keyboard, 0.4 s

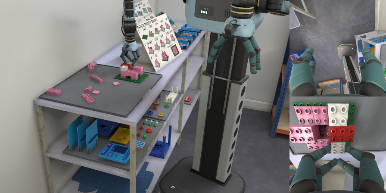R -68 648 1719, 2 99 12, -92 -2 39, 25, tips 19 -20 130, 19 21 131, -19 5 126, -19 -6 126. L 267 319 859, 0 100 0, -81 0 58, 112, tips 19 66 131, 19 -66 131, -19 -66 131, -19 66 131. Base. Camera 728, 1 45 89, 100 -2 0

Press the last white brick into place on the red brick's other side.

R> a1 r14 w1 z13 thumb 0 -20 5 index 0 27 8 middle 0 21 7 ring 0 -20 7 L> a1 w1
